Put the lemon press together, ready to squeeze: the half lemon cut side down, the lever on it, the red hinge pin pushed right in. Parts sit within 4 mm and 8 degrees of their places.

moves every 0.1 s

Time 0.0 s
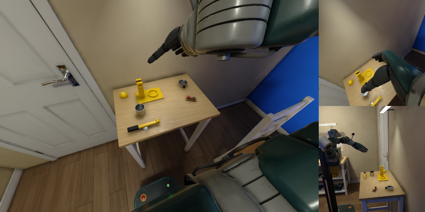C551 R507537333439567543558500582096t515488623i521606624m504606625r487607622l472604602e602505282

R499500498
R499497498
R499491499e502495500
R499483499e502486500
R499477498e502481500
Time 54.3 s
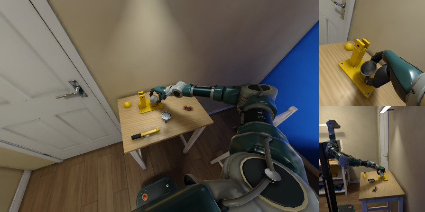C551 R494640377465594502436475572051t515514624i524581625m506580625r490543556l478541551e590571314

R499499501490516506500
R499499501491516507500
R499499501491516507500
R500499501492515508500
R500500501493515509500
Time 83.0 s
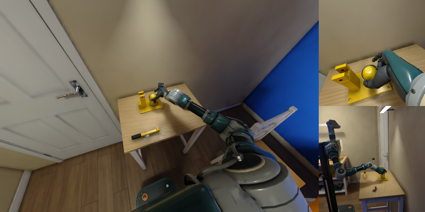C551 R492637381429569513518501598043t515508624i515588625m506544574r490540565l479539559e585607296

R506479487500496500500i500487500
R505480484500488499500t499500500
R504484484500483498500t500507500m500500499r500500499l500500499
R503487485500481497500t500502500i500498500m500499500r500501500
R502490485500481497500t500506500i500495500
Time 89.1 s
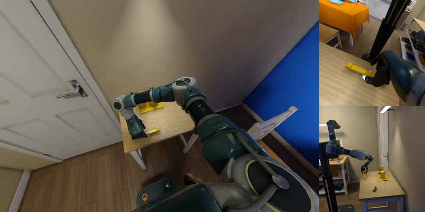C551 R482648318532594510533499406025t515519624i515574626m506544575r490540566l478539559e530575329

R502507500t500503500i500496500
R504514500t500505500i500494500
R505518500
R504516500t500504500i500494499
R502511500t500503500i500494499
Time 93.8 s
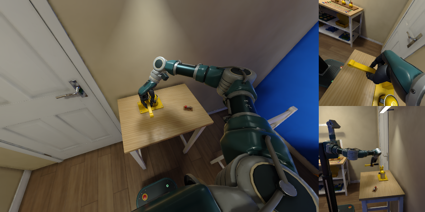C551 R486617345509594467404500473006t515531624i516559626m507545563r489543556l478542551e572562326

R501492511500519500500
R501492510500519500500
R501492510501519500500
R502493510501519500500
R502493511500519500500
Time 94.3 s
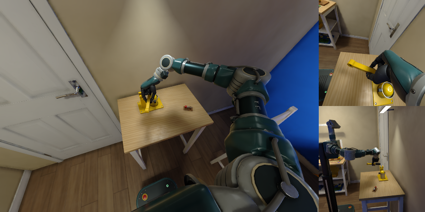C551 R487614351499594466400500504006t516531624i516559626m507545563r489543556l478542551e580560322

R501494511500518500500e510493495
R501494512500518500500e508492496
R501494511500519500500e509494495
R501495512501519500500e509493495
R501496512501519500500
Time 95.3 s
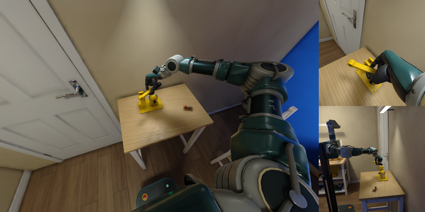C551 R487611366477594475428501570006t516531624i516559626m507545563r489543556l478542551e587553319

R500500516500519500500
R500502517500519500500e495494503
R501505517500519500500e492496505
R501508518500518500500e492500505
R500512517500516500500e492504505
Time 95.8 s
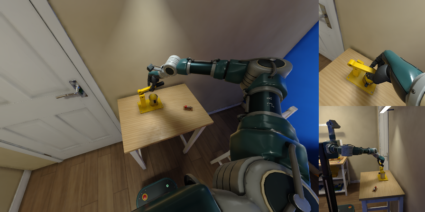C551 R488613377470594484455501590006t516531624i516559626m507545563r489543556l478542551e584551320

R500514512500511500500e492505505
R500513506501506500500e494506504
R500508502e496504502
R499504500500501500500
R499500500
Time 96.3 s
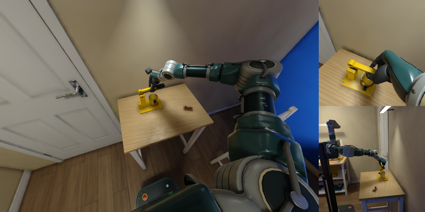C551 R488619381469594488466500594006t516531624i516559626m507545563r489543556l478542551e581553322

hold
hold
hold
hold
R502500498501500501500
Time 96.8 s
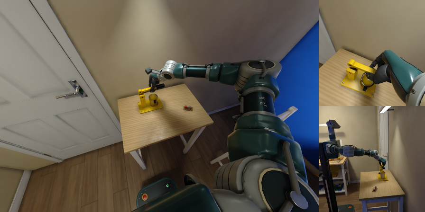C551 R488619381469594488466501594006t516531624i516559626m507545563r489543556l478542551e581553322

R505502498501501503500
R504505498
R501505498500500501500
R499506498
R499505498
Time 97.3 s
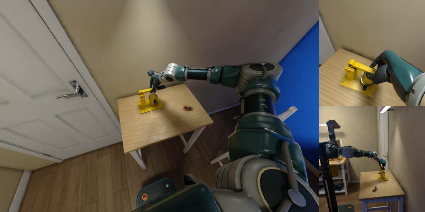C551 R489622381466593489466499594006t516531624i516559626m507545563r489543556l478542551e583555321

R500505498
R500504499
hold
R499501498
hold
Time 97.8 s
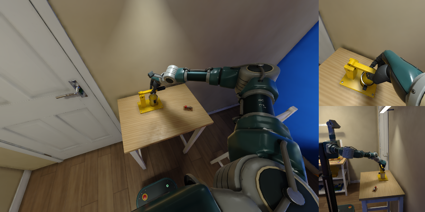C551 R489625381466593489466499594006t516531624i516559626m507545563r489543556l478542551e582556321

R499499498
hold
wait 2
R499499498
R499501498499500501500
R499503498
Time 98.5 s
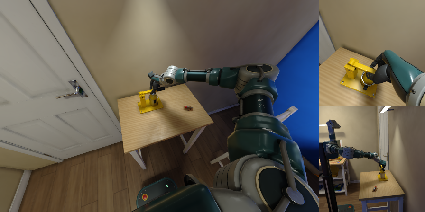C551 R489626381465593488466500594006t516531624i516559626m507545563r489543556l478542551e582556321

R500504499
R500503499
R499503498
R499503498
R499503498
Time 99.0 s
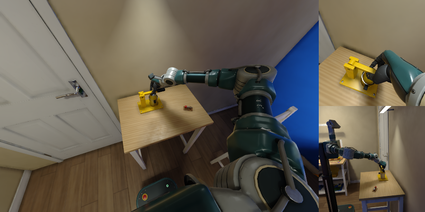C551 R489628381465593488466500594006t516531624i516559626m507545563r489543556l478542551e582557321

R500503498
R499503498
R499502498
hold
hold
R500500499t501511497i502488496
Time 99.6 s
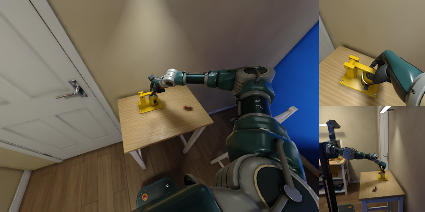C551 R489630381465593488466500594006t516531624i516559626m507545563r489543556l478542551e582558321

Rt500504499i501496499
Rt500499500i500501500
Rt500499500
Rt500498500i499502500
R499499498t500498500i499502500
Rt500495500i499507500m500500502r500499501l500499501
Rt500490500i500512500m500501504r501497503l500500503
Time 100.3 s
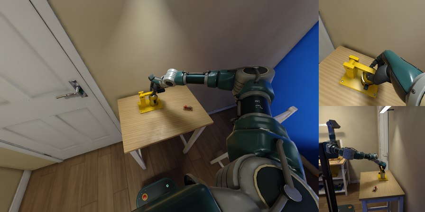C551 R489630381465593488466500594012t515527625i515562626m507545563r490542556l478542551e581558322

Rt500492500m500500505r500498506l500499504
Rt500497500m500498507r500499505l501497504
R500499498t500503500i500499500m500498506l501498505
R504493497t500499500i500502499m500499505r500500502
R510485496t500499500r500500502
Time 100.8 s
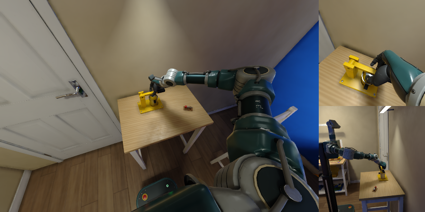C551 R490629381465593488466500594021t516521625i515572626m507544572r490540562l478539558e582558321

R519479493501502496500r500500502l500500502
R529478490503504491500r500500502e519484489
R531481488504506487500r500500502
R530487488504507485500m500500501l501500500
R527494490503507483500
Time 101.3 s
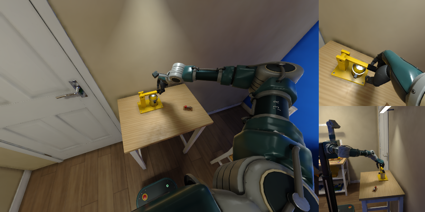C551 R502620378477597494473499596024t515520625i515574625m507544574r490540565l478539560e591552316

R525498492503507483500
R523502493503507483500
R522504493503508483500
R520506494502508483500
R519508495502507483500
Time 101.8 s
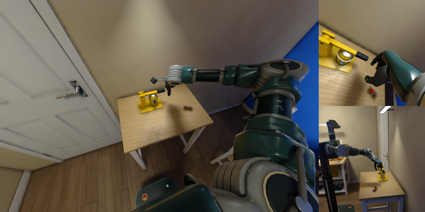C551 R517620375506600501486500599024t515520625i515574625m507544574r490540566l479539560e591550316

R518511496501507483500
R518514496501507483500e485499510
R517515497500507483500
R516516498500508483500
R515519498500508483500
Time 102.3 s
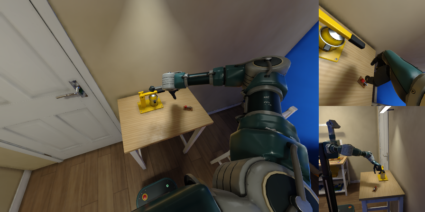C551 R529627374539592500500500600024t515520625i515574625m507544574r490540566l479539560e583550321

R516521498499507483500
R516522499499507483500
R517525499499507483500
R517528500498507484500e475515510
R519530500498506486500e477516508
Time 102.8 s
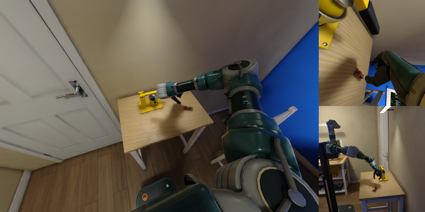C551 R539640374564576491513500599024t515520625i515574625m507544574r490540566l479539560e571556327

R516525499499504490500
R512518498500502495500
R507510498
R504505498500500500500
hold
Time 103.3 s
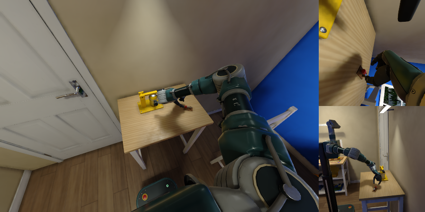C551 R545648373570570488517500599024t515520625i515574625m507544574r490540566l479539560e567562328

hold
hold
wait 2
R505506499t500505500i500497500
R511513498i500496500
R514516497t500505500
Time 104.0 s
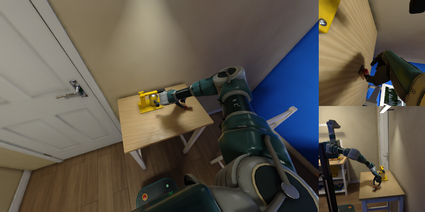C551 R547651373570570488517500599020t515523625i515572625m507544574r490540566l479539560e568563327

R511513497t500505500i500496500
R508509497t500504500i500496500
R505505498t500504500
Rt499505500i499496500
Ri499496500
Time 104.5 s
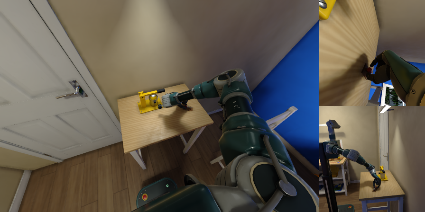C551 R551656373570570488517500599010t515530625i515566625m507544574r490540566l479539560e570565326

Rt500504500i500496500
Rt500505500i501496500
Rt500505500i500496500
Rt500501500i500499500
Rt501506498i501494498m500500499l500500499
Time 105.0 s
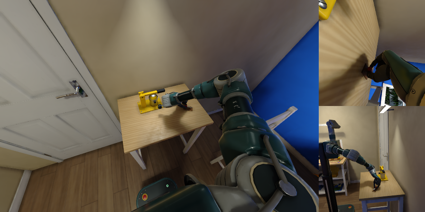C551 R551656373570570488517500599005t515533625i515564626m507544574r490540566l479539560e570565326

R500500499t501511496i502489496m500500497r500500497l500500497
Rt501514495i502486496
Rt501514495i502488496m500500497r500500497
R499498498t501514495i502487496m500500497r500500497l501501498
R496492498m500500497l501501498
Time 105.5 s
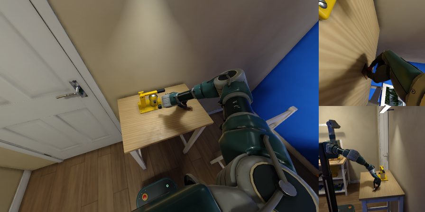C551 R551656373570570488517500599003t515535624i516562625m507544570r490540562l479540556e570565326

R492484497500499500500m500500497r500500497l501501498
R484478494500496500500m500500497r500501497l500500498
R477475491500491500500
R474477489500486499500m500500497r500501497l500500498
R475482489500483499500
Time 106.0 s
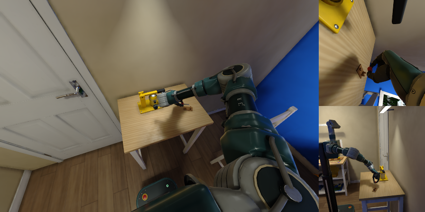C551 R541645370572570499502500600003t515535624i516562625m507544566r490541558l479540553e571560326

R478487489500481500500m500500497r500501498l500501498
R480489489500481500500
R481490489500481500500e511501495
R482491490500481500500m500501499r499502499l500501499
R484493490500482500500
